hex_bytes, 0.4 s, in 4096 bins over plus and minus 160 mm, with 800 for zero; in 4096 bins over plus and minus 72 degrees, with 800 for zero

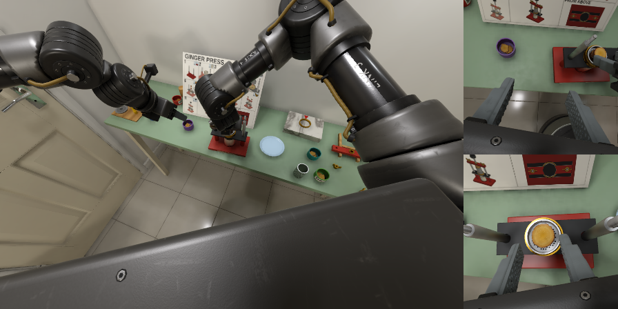R -16 497 438, 4 85 53, 100 0 -7, 46. L -201 391 406, 25 85 47, 89 0 -47, 66. Base. Camera 648, 0 85 52, 100 0 0

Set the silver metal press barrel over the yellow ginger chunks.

7397BA61B800800800950800800800800800800679800800800
